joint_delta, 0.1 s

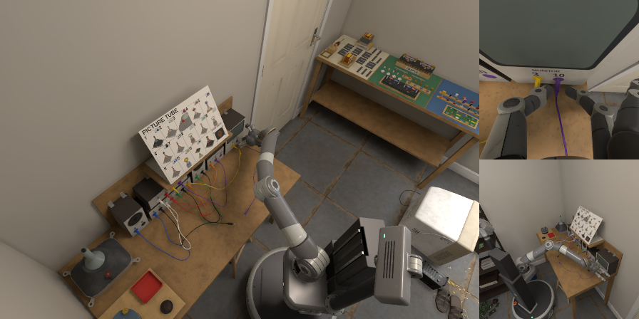R joints 40 62 -63 68 74 75 -7, 448 -745 76, 55 -37 -74, -56 -83 0, 21, tips 0 -23 176, 30 125 157, 0 21 178, -30 124 157. Torso joints 532. Camera 449 423 1460, 0 -59 -81, -99 -10 7

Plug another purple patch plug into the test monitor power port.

R503512509494513487500499t500501500i500500500m500500500r500500500
